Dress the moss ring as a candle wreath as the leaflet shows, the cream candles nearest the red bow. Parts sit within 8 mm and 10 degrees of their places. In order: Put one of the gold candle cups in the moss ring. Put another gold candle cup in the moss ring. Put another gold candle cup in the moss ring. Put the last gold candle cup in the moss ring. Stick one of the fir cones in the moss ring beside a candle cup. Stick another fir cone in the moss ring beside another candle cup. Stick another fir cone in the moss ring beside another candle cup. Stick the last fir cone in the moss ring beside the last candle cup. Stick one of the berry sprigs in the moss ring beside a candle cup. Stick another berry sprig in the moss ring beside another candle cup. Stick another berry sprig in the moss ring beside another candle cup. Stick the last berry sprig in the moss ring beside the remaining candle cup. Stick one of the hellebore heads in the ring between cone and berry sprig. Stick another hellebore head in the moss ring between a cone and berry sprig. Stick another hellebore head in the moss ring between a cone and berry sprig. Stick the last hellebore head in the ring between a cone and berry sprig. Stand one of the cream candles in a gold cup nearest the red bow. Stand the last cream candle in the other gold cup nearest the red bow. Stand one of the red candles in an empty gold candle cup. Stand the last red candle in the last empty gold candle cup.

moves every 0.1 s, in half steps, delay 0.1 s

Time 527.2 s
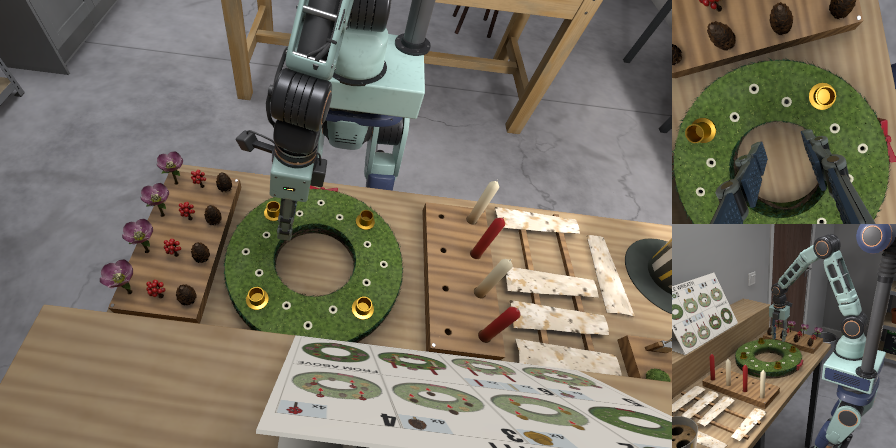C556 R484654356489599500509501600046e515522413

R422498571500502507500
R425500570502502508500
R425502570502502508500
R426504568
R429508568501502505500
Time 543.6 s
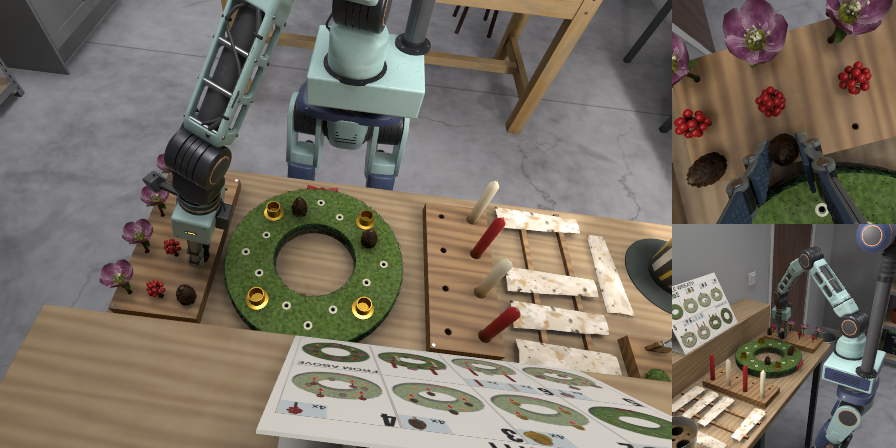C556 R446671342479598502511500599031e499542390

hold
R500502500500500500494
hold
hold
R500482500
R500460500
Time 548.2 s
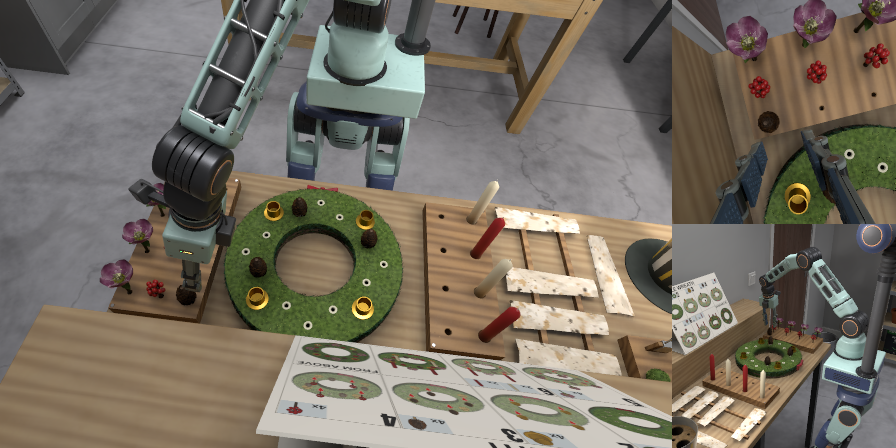C556 R448654322479598503511499599046e501544387

R467520486
R486512492
hold
hold
hold
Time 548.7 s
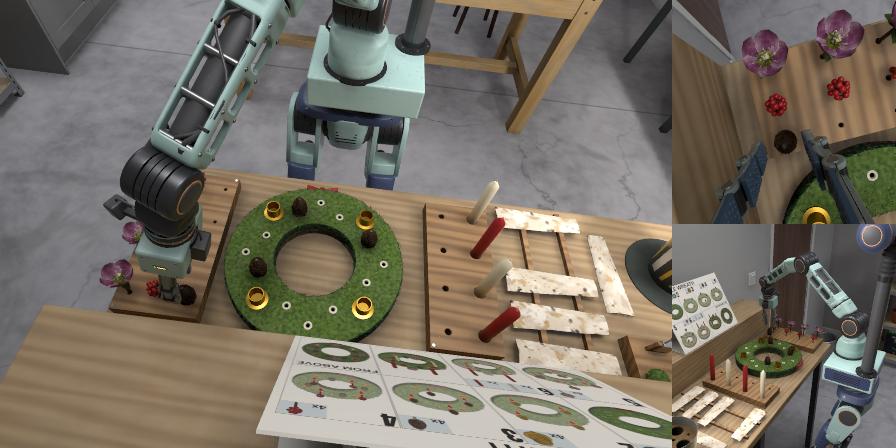C556 R444657320479598502510500599046e499548384

R499528497500502500500
R499556497
R501564498
R502552501497500501481
R502530501
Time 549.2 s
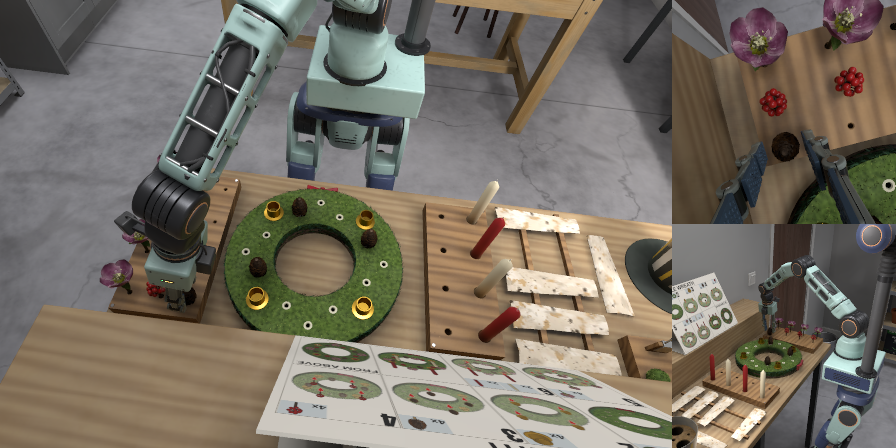C556 R444669320479598502511500599045e498554381

R500512500500500500500
hold
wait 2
R500500500500500500494
hold
hold
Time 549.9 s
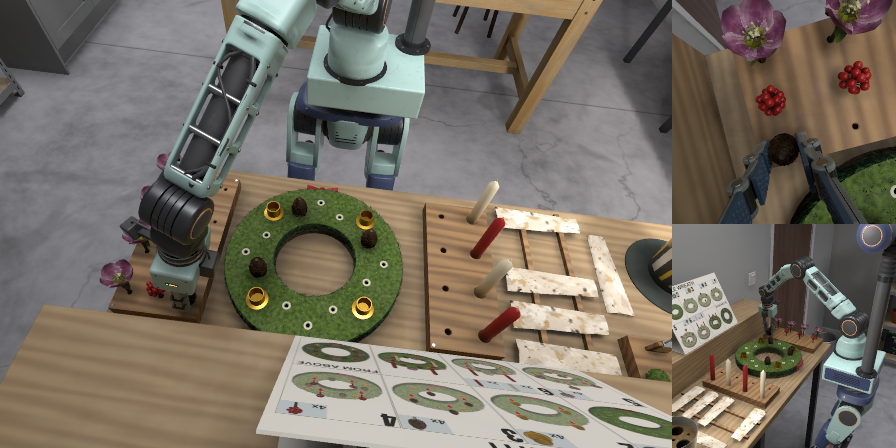C556 R444670320479598502511500599031e498555380

R500478500
R500456500
R503440499
R510438499
R539444497500498500500
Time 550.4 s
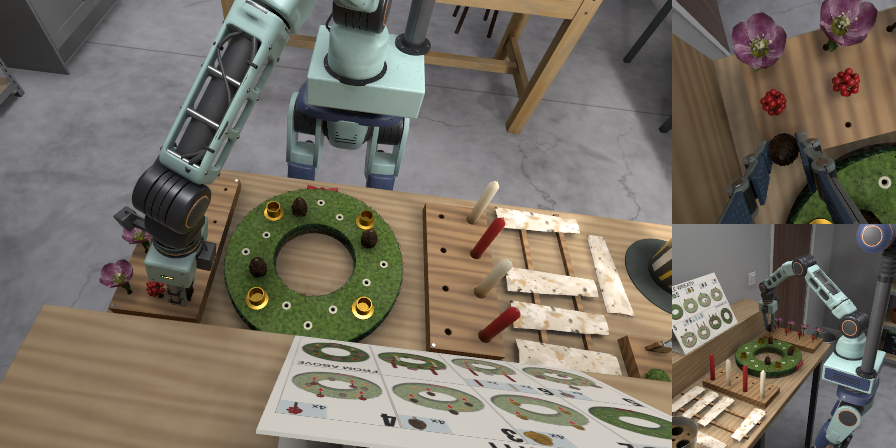C556 R444661320479598502511501599031e499549384

R571458497
R593474496
R600484495e546476513
R601492496503498499500
R600496495
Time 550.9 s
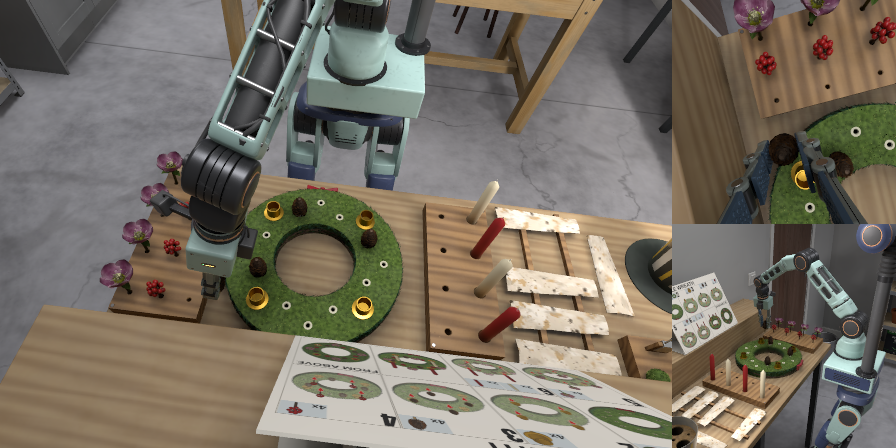C556 R466652319478598501510501599031e512541388

R601500493
R602504494501498498500
R601506496
R601508496
R598510494500498500500
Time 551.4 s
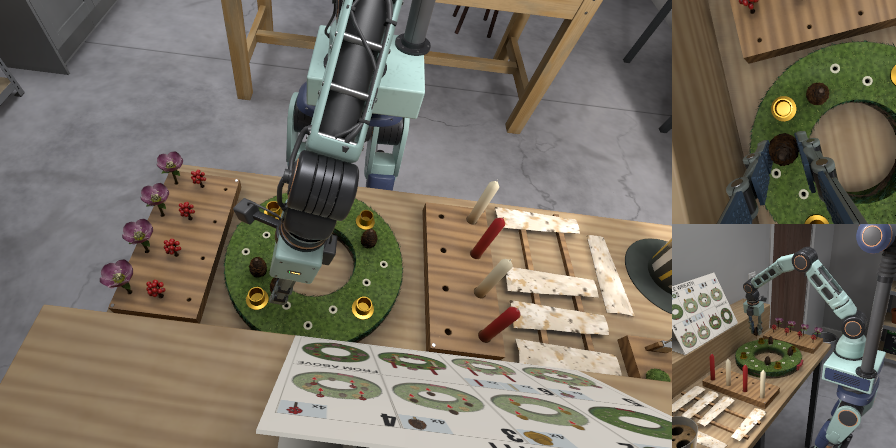C556 R494653318479598502508500600031e525539389

R591512495
R568514498
R540514498
R519510499499500497500
hold
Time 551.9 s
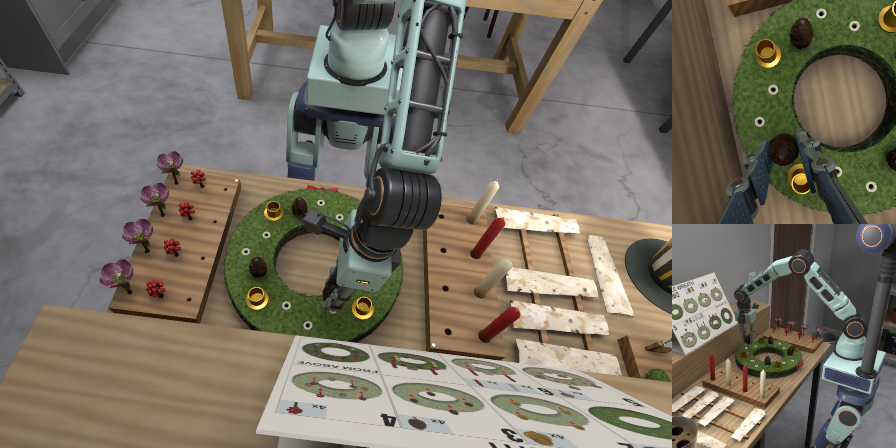C556 R512656316479598501508500600031e533541388

hold
hold
R501518498
R501532498
R500532500
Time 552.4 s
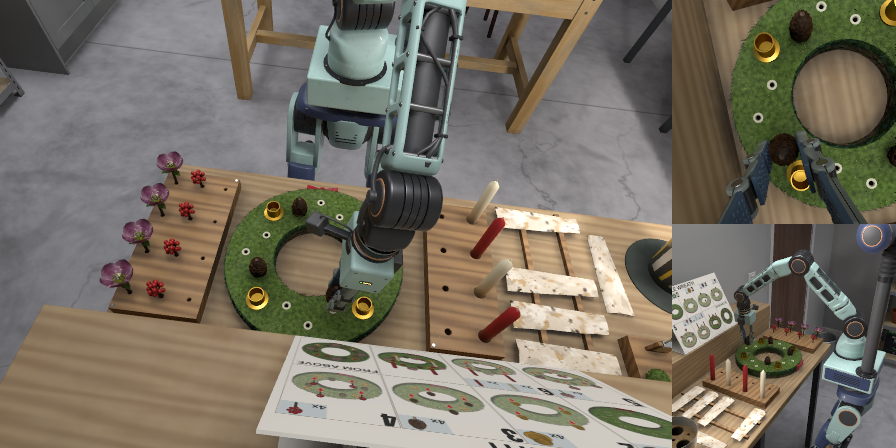C556 R512659316479598501508500600031e533542387

R499524502
R500522500
R500524500
R500528500
R500528500
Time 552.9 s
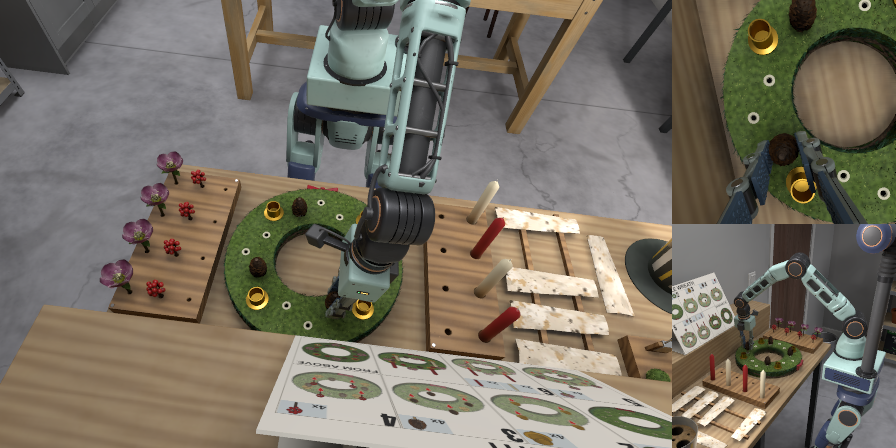C556 R512666316479598501508500600031e533545384

R500516500
hold
hold
R500502500500500500515
R500500500
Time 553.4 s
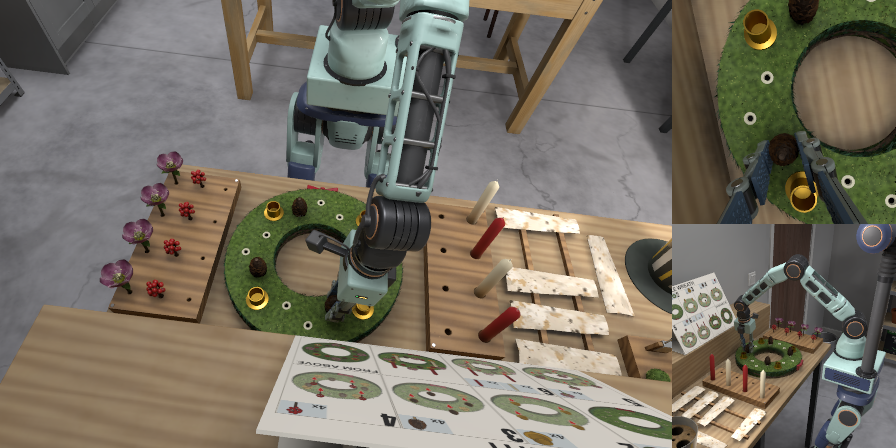C556 R512669316479598501508501600031e533546384

R500498500
R500490500
R500472500
R500454500
R500442500
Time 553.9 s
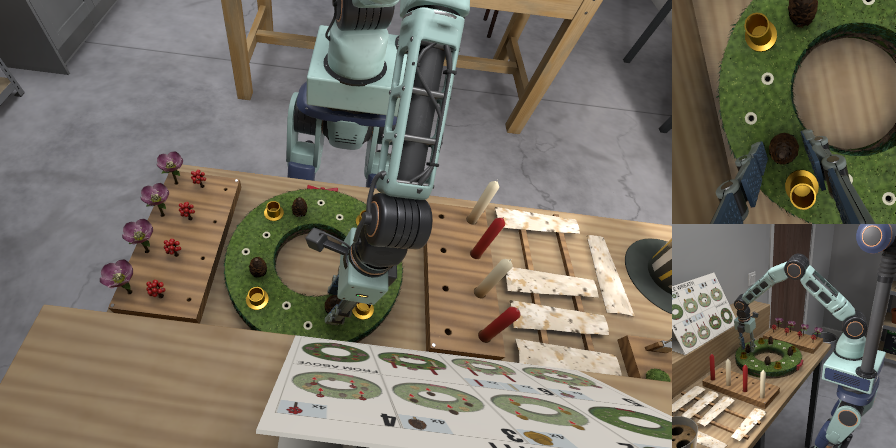C556 R512665316479598501508501600046e533543386

R496442502
R477456519
R455470541
R436482560
R428490569
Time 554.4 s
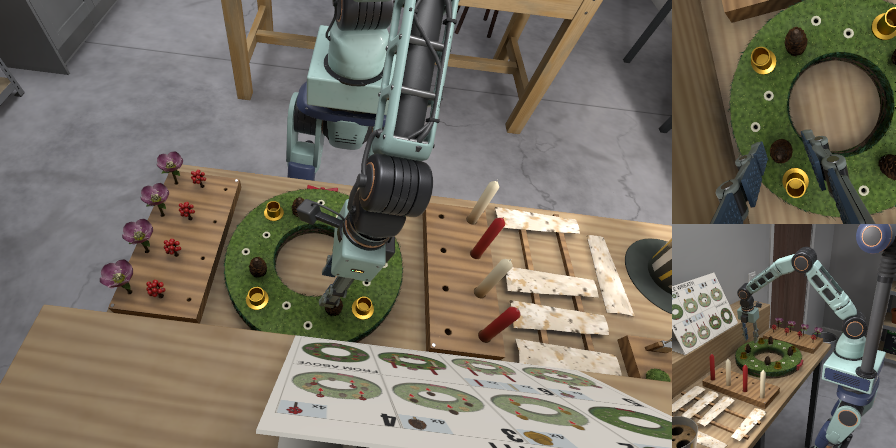C556 R506653323480598501507501600046e529534395

R423496573502502501500
R422498575
R423498573
R421500572
R420502574500502500500e462478534
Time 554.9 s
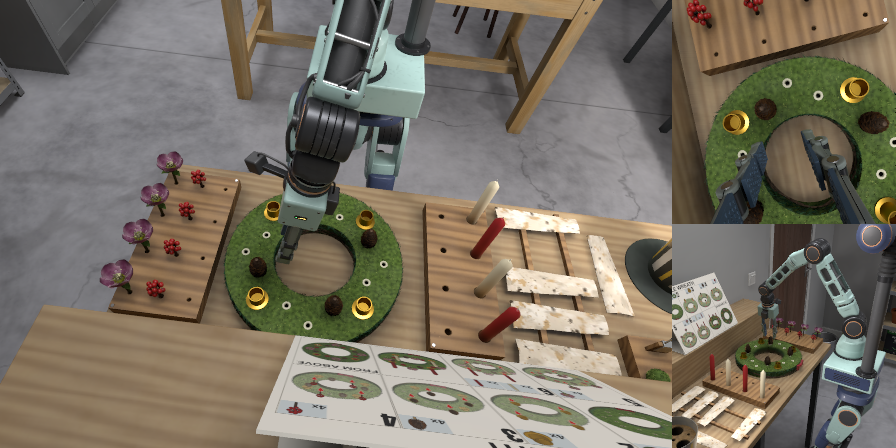C556 R485652343479598501508501600046e521526405

R423502573e463482532
R424504572502502501500e468486528
R423504573
R424504572
R422506575
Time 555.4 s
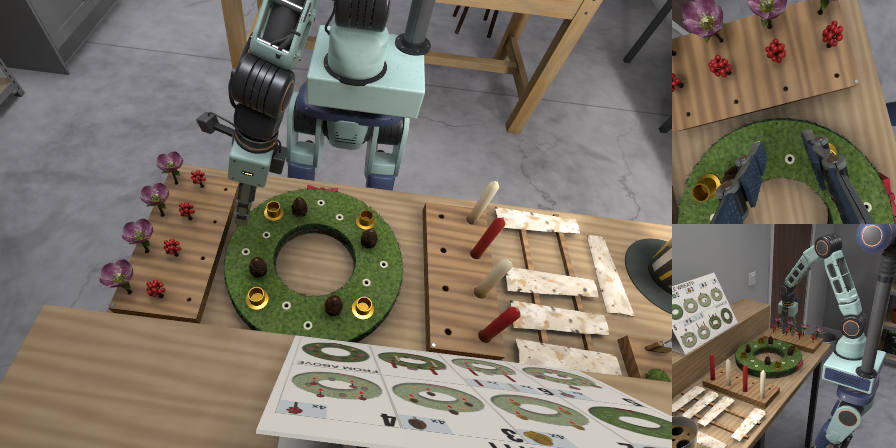C556 R463653363479598501510501600046e511522413

R424508572500502500500
R423510573
R424510572
R433512565502502501500
R449514549
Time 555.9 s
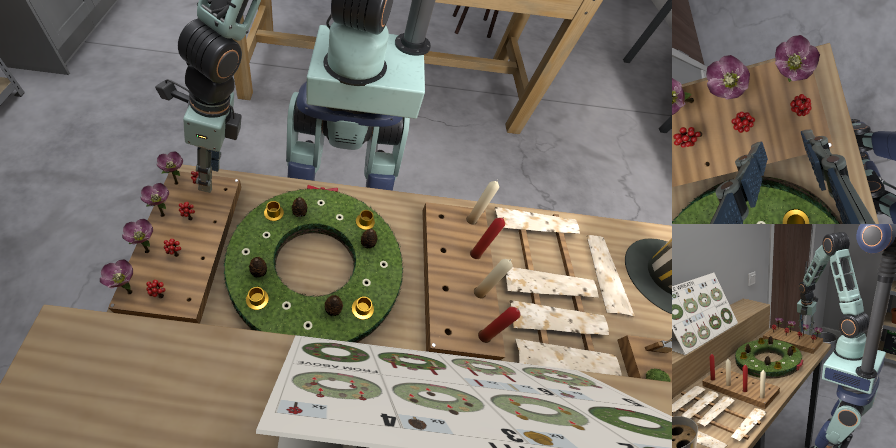C556 R443656383480598501511501599046e501522418

R466512531
R484506516
hold
hold
hold
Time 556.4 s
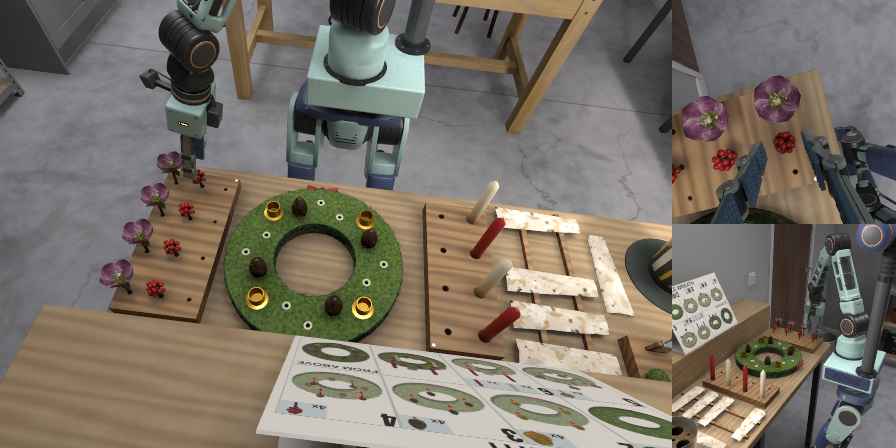C556 R437658389479598502511500599046e498523418

R498522499
R498542499
R499546497
R501536498499500502479
R500522500
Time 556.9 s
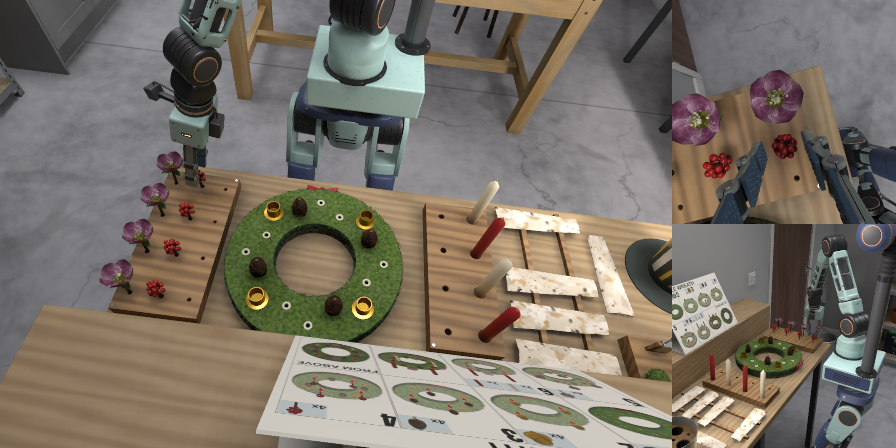C556 R436666388479598502511500599046e494527412

hold
hold
R500500500
hold
R500500500500500500494
hold
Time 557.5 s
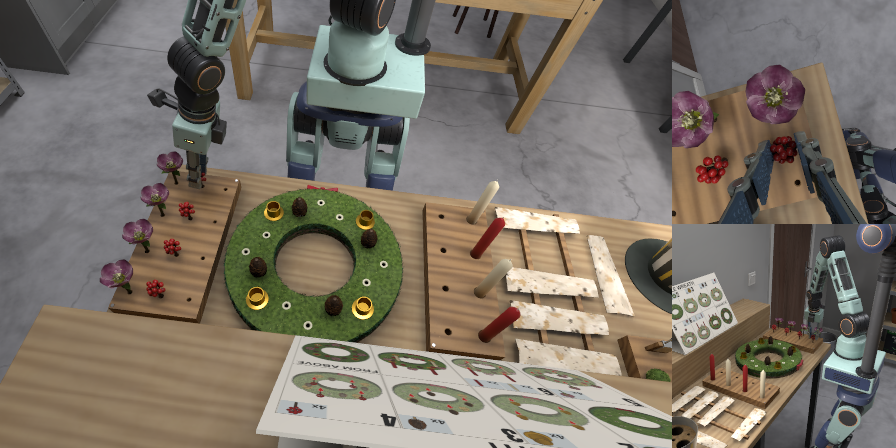C556 R436667388479598502511500599029e494527412

hold
R500478500
R500454500
R500438500
R503436499
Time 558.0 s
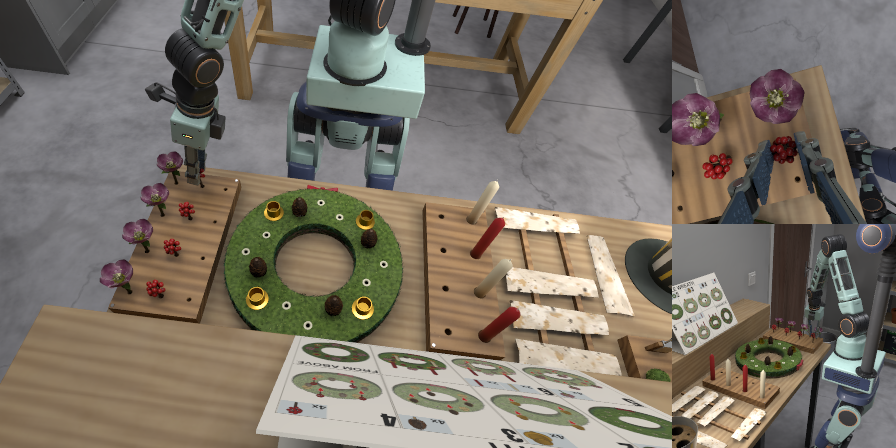C556 R436661388478598502511501599029e498523417

R514442496
R530450492
R559458486
R585464480501498498500
R598472478
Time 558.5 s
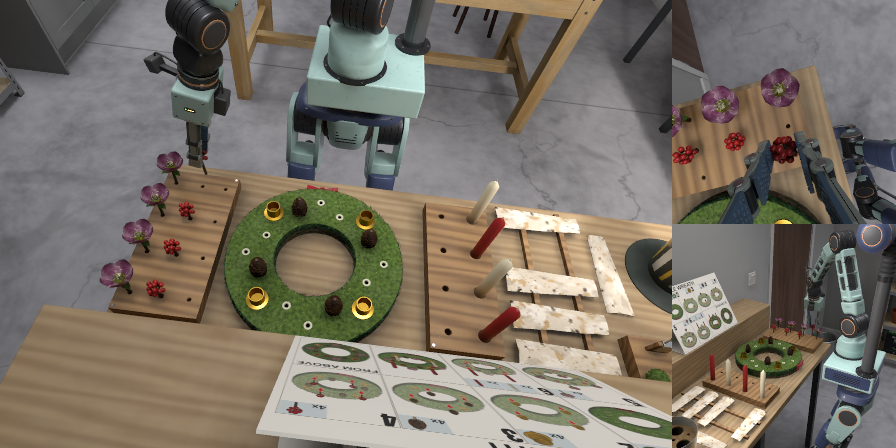C556 R446647386479598501511501599029e509517428

R599478476
R600482474
R602484475501498498500
R604488476
R601492477
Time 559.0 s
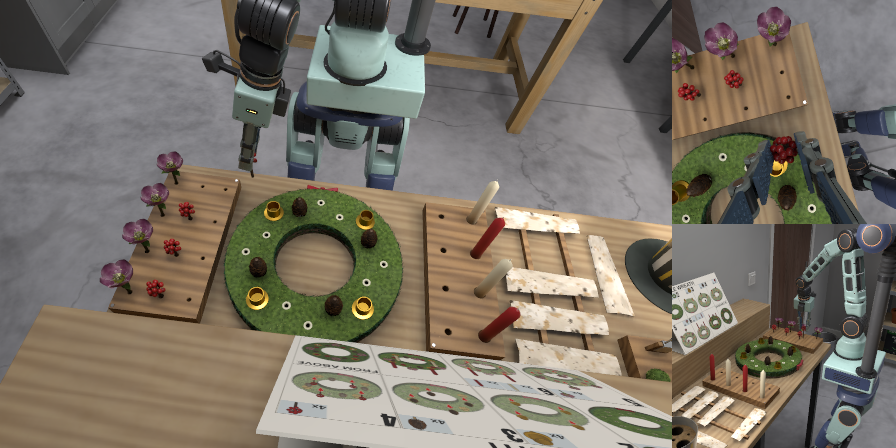C556 R474641380479598502510500600029e517514437

R601498477
R602504475499498497500
R602512475
R598520478
R591536478501498498500
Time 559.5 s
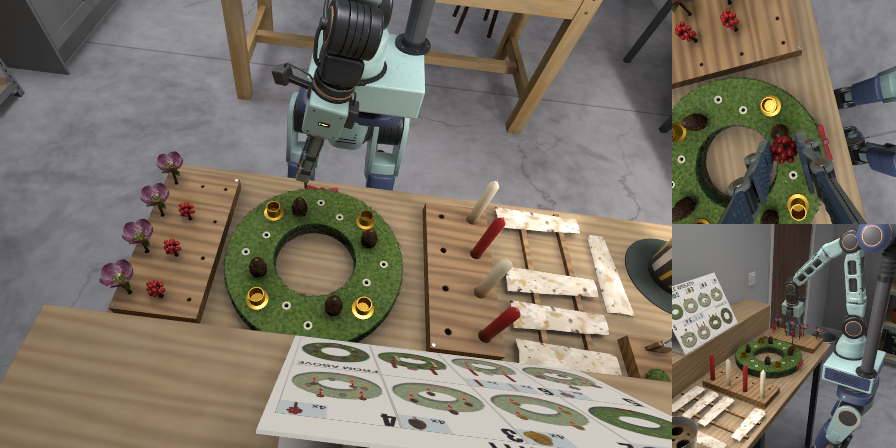C556 R501642373479598501509500600029e522514435

R574548483
R546548487
R519538495
R505522499
hold
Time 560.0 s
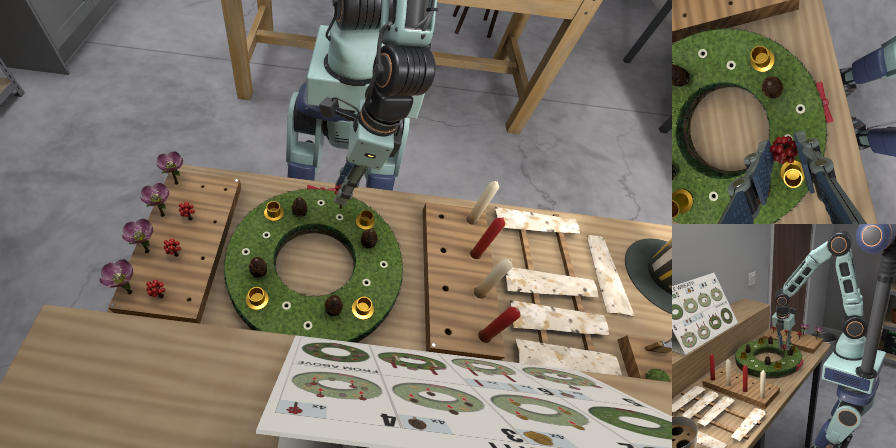C556 R515653370479598502508500600029e526517424

hold
hold
R498518499
R498534499
R498534499
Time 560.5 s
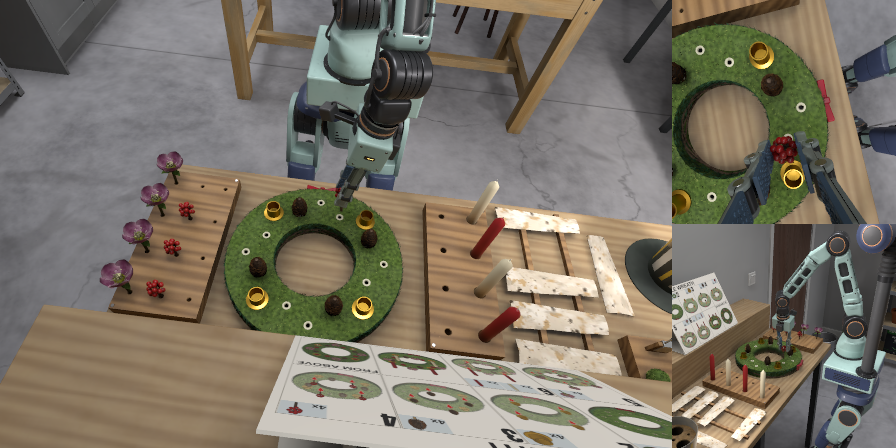C556 R515656370479598502508500600029e527519421

R500522500
R500522500498500499500e495508481
R500528500
R500532500
R502530501
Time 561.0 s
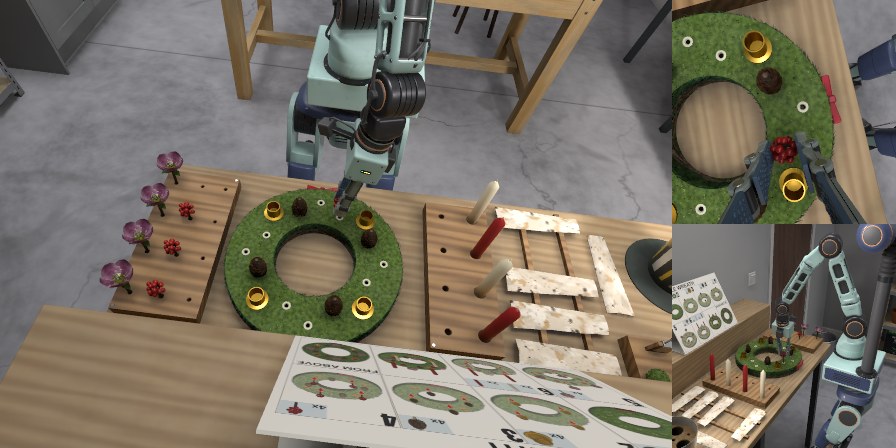C556 R514663369479598501508500600029e527521414

R500518500
hold
hold
R499502497500500500517
R501500498
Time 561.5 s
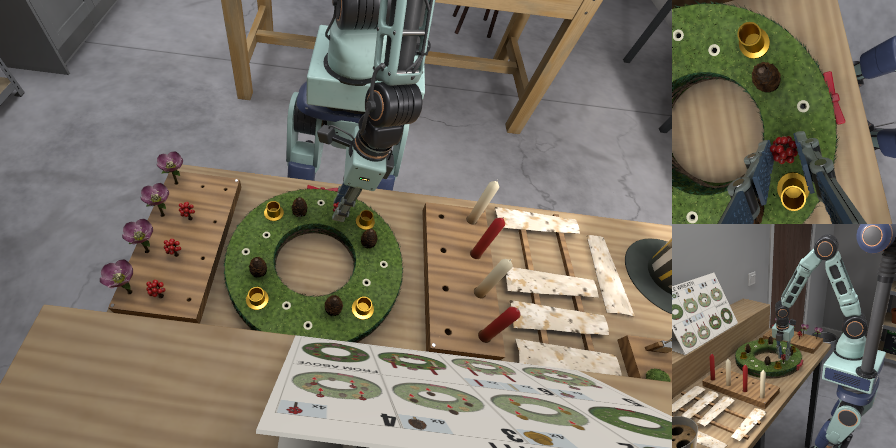C556 R514666370479598501508500600029e528522412

R500498500
R500490500
R498472499
R494454499
R470450499
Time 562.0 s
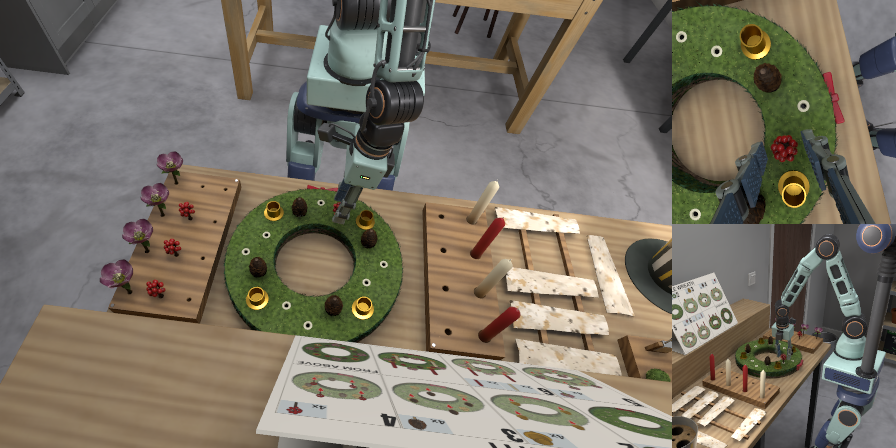C556 R514662369479598501508500600046e526520418

R442456497
R415468495
R401482496502502501500
R395490497
R394496496499502502500
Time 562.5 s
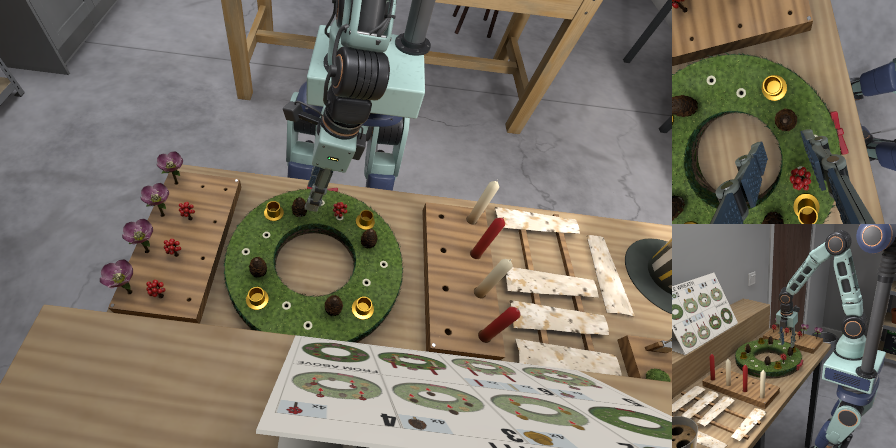C556 R495653369480598502508500600046e519518422

R392498495499502502500
R392500495
R394504496
R396506496499502502500
R394508496
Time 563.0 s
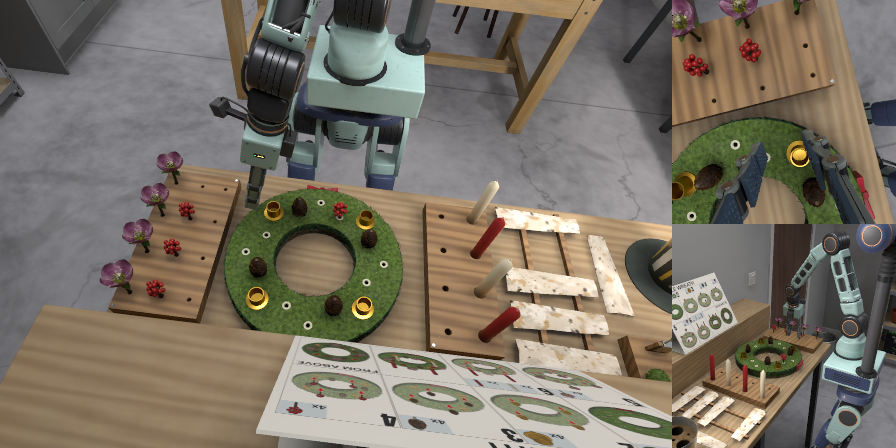C556 R466653368480598502510500600046e508521417

R396510496
R399512495499502502500
R405514496
R432514498
R454514499
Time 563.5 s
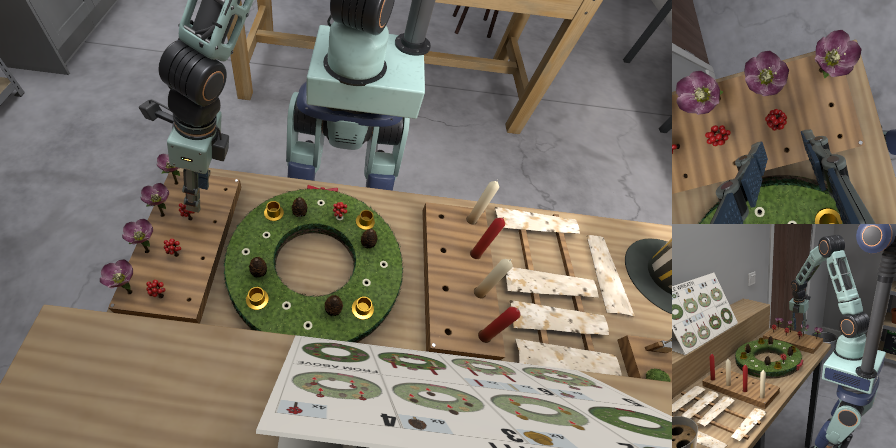C556 R439656367480598502511500599046e495527410

R479508500
hold
hold
hold
R499522497
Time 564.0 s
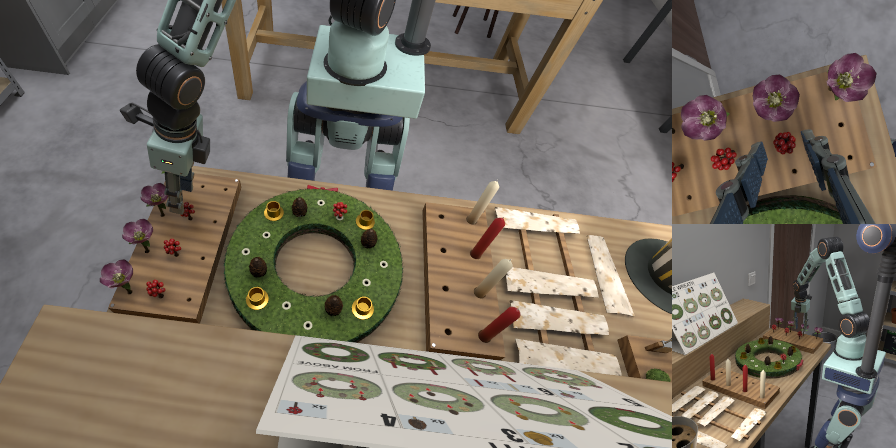C556 R435658367479598502511501599046e494528409

R499542497
R501546498
R500536500500500500479
R502520501
R500508500
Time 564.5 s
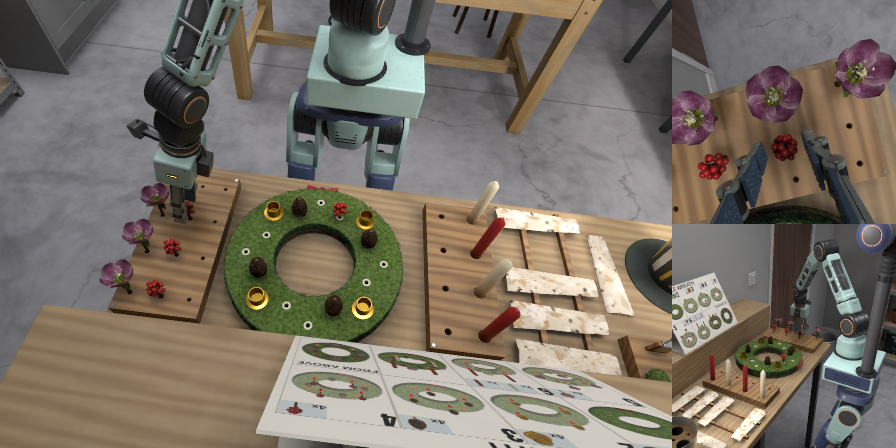C556 R434667366479598502511500599039e491533404

hold
hold
R500480500
R500458500500500500494
R500448500e513476530
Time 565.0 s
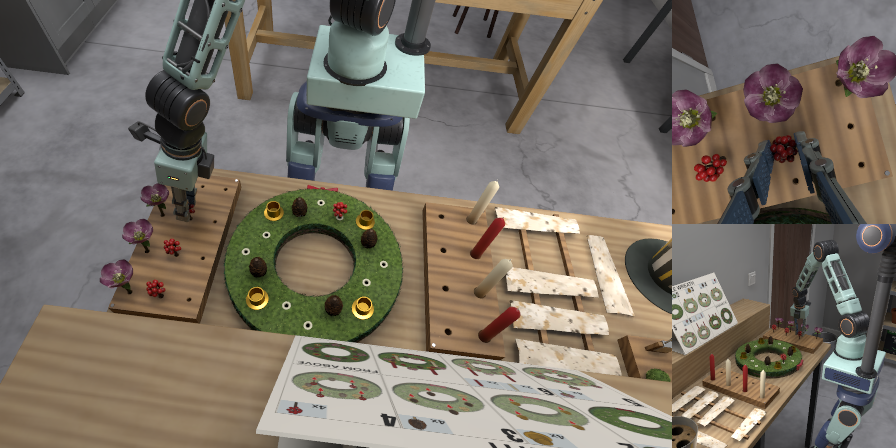C556 R434664366479598502511500599029e492531406

R505450499e514478529
R527462493e525478521
R556472486e536480514
R582480482502498501500e544480512
R594484478e549482512
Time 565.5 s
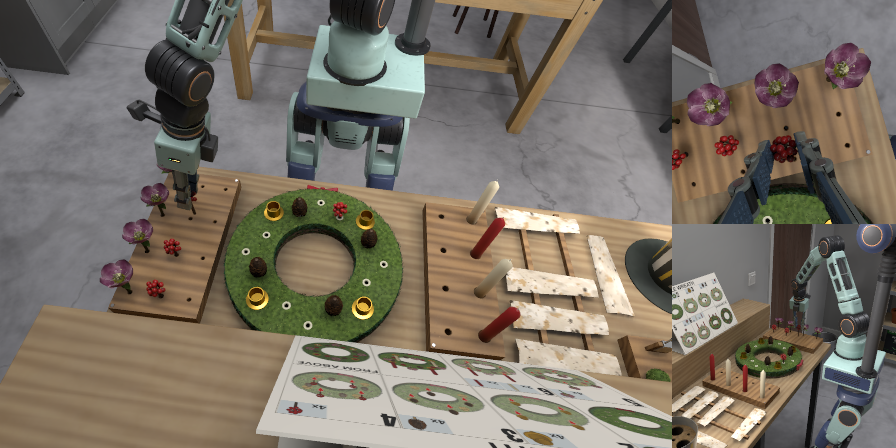C556 R443654364479598502511501599028e500525412

R596488477500496500500
R598492478
R593496479501498498500
R584502482501498498500
R564506486
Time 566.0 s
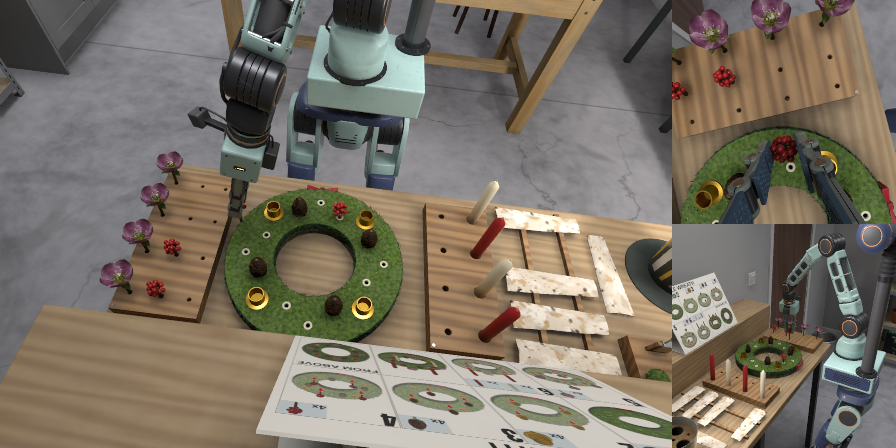C556 R469651359478598501508500600028e512522414

R540510491
R518508497
hold
hold
hold
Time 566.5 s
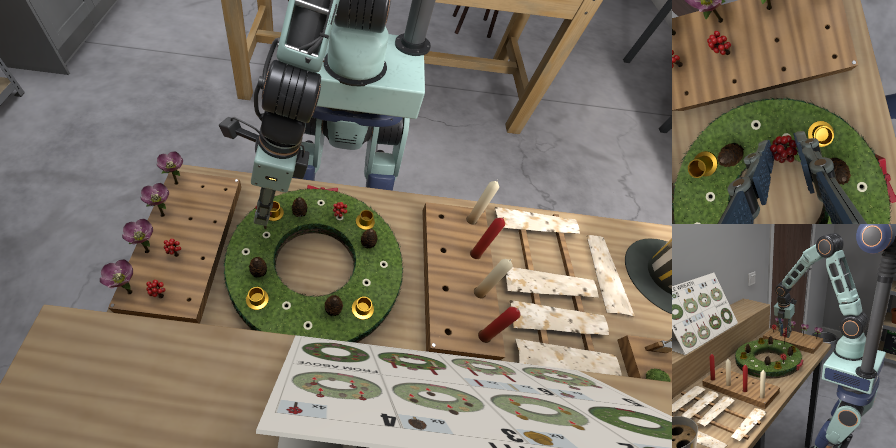C556 R476653357479598501508500600028e514522413

R501518498
R499532497
R498534499
R500524500
R502524501
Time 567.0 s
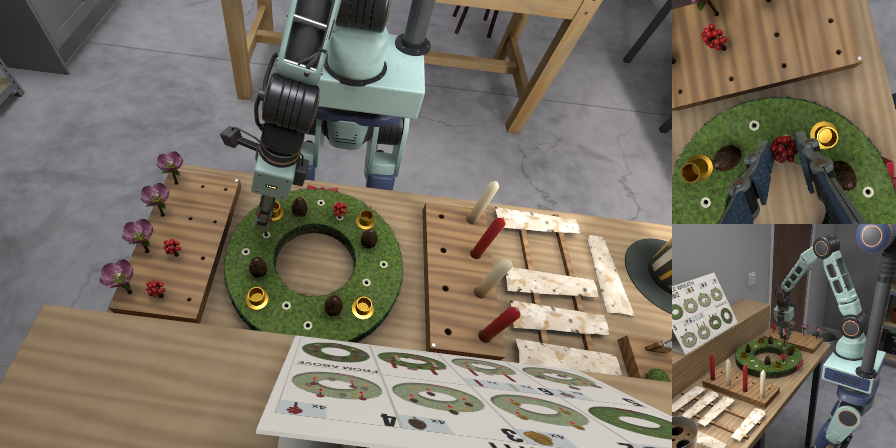C556 R476659357479598502508500600028e513525408

R502528501
R500530500
R500530500
R500518500
hold
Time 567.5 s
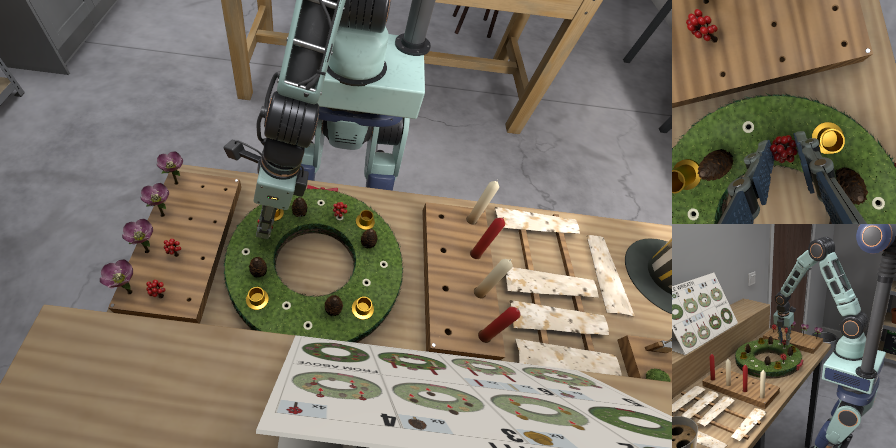C556 R476666357479598502508500600029e513528403

R500504500
hold
R500504500501500498517
hold
R502502501
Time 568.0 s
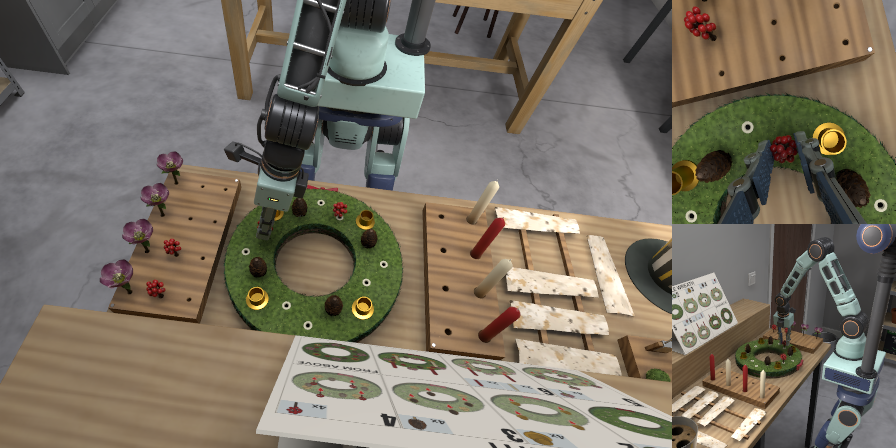C556 R476666357479598502508500600028e512528403

R502500501
R502494501
R500472500
R494450499
R471444490
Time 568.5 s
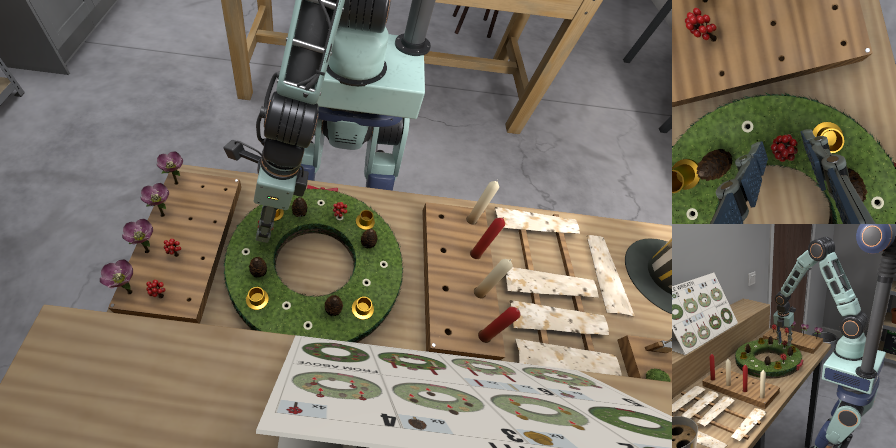C556 R476662357479598502508500600046e513525407

R443450483500502500500
R417468475
R403486472500502500500
R397500471
R399506472499502502500
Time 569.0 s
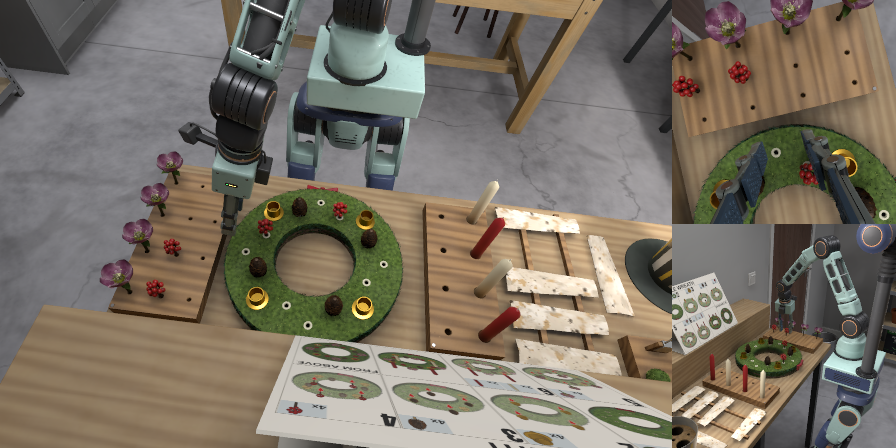C556 R457653351480598502509500600046e503528406

R400512473499504502500
R408518472
R430522481e455534479
R459518488e470522488
R482510494e488510493
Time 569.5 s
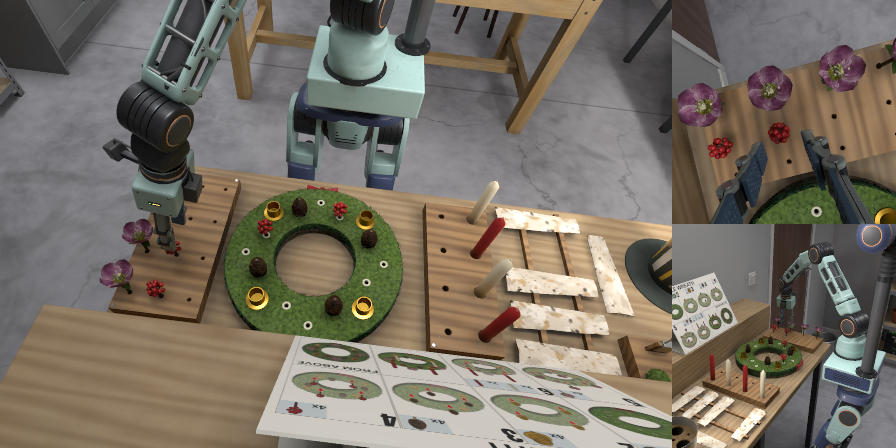C556 R434657345480598503511500599046e491537398

hold
hold
hold
R500520500
R499540497
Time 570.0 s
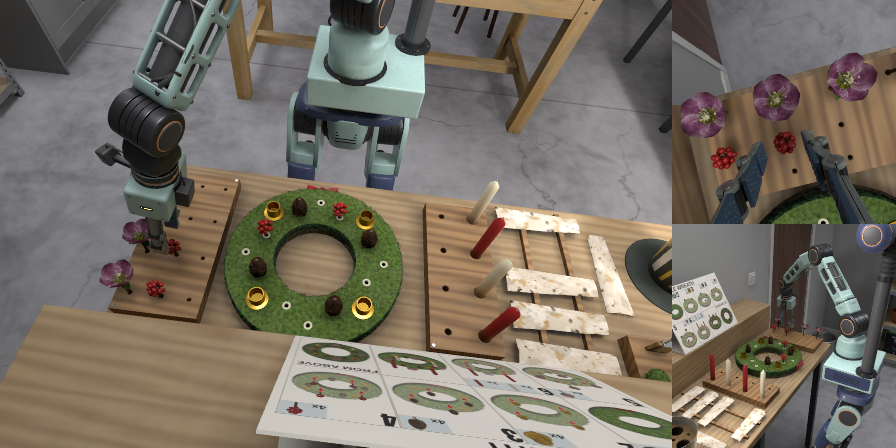C556 R432658344479598502511500599046e490538398

R499546497
R501536498500502500479
R502522501
R500508500
hold
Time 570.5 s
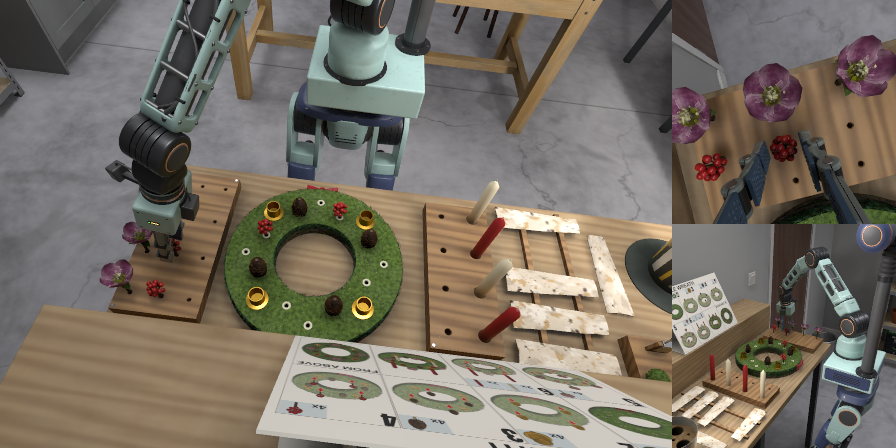C556 R432667344479598502512500599029e489542394

hold
R500478500
R500450500500498500494
R503426499
R513416498
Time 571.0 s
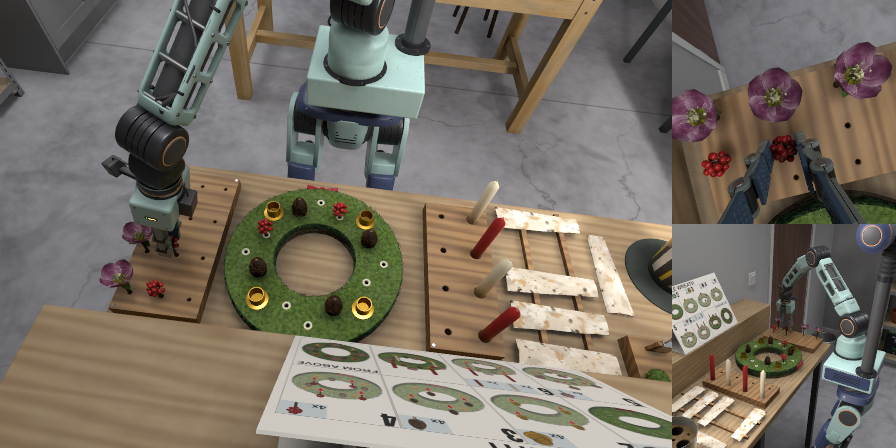C556 R433660344479598502511500599029e491538398

R541418493
R570430490
R593448487
R605464486502498501500
R606482487
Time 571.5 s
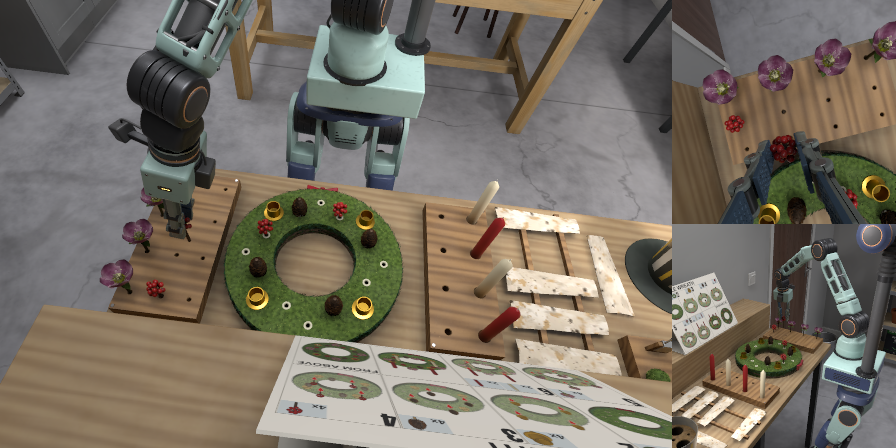C556 R449641341479598501510501599028e504528405

R607490486
R607498486e532490509
R609504487e531492506
R609508487501498498500
R613510484
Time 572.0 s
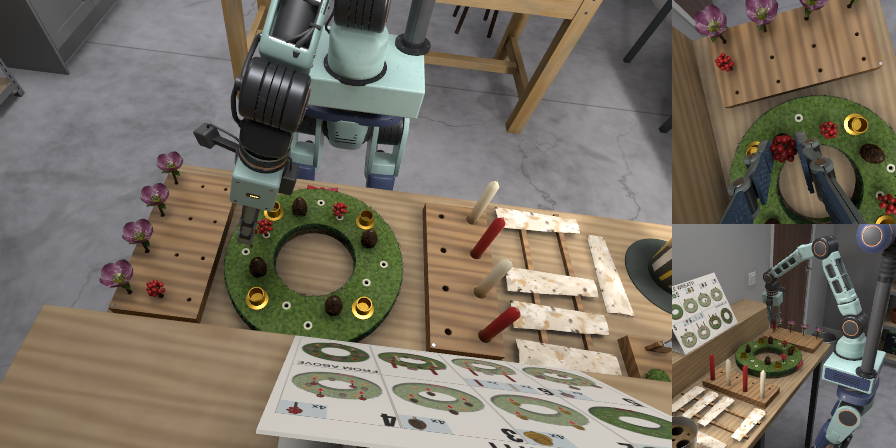C556 R479640338478598502510500600028e515525407

R610514485
R609518487
R607522486498498499500
R607524486
R605530486
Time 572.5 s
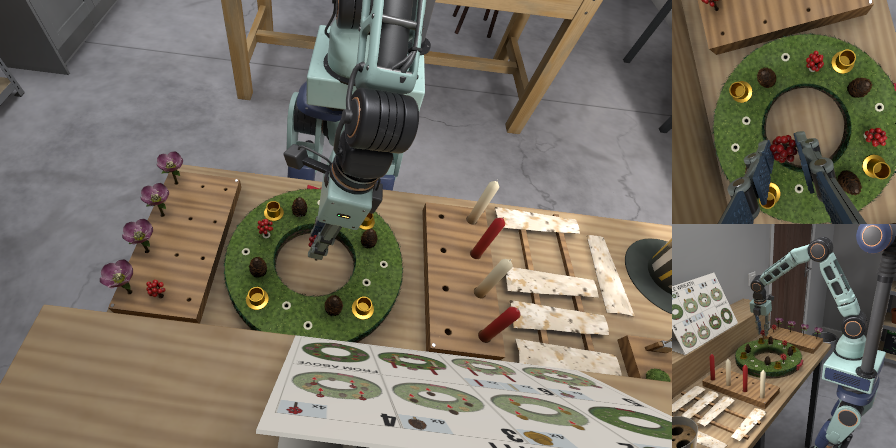C556 R509645334478598501508501600028e526527404

R595532488501498498500
R569532492
R542526494
R518514497
R504506500
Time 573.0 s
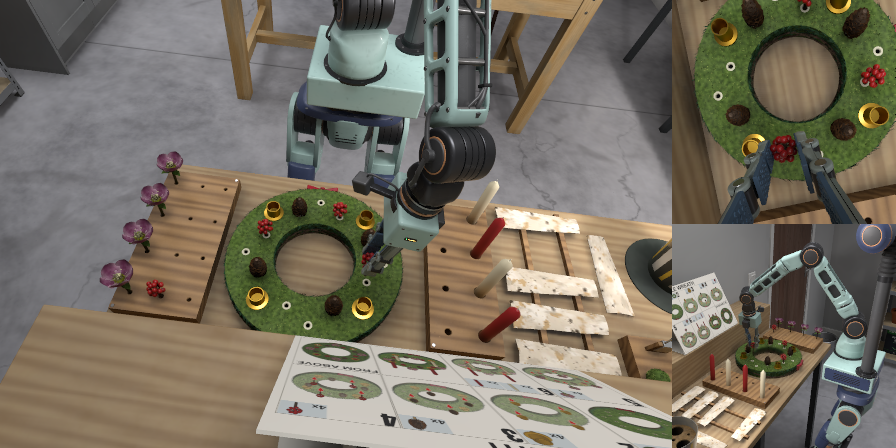C556 R528652331479598502507500600028e533531399

hold
hold
R500516500
R501532498
R501532498
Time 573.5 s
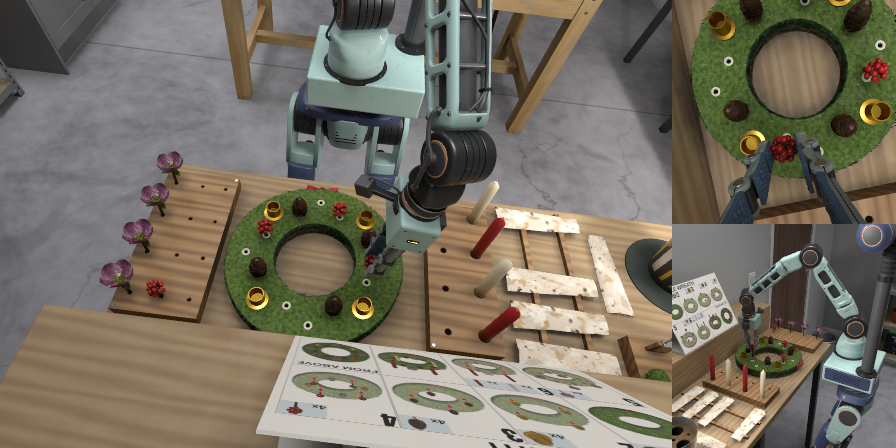C556 R529655331479598502507500600028e533533397

R500524500
R499524502
R500528500498500499500
R500532500
R500530500
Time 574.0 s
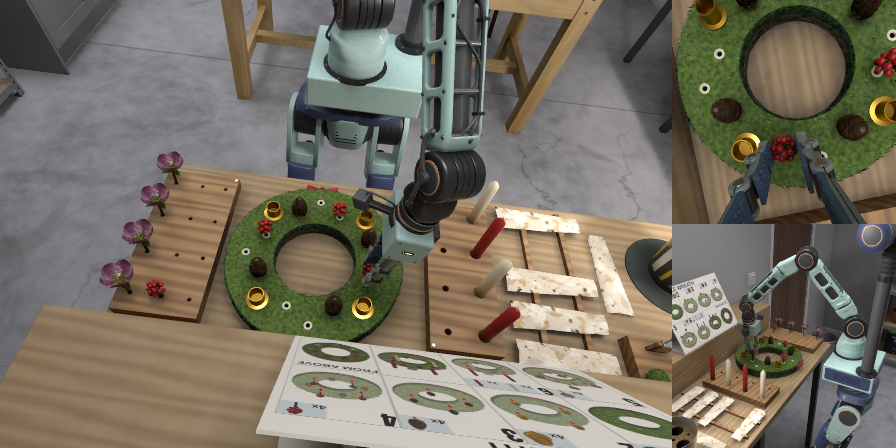C556 R529663331479598501507500600028e534536393

R500518500
hold
R500504500
hold
R500504500500500500517
R500502500e492500498
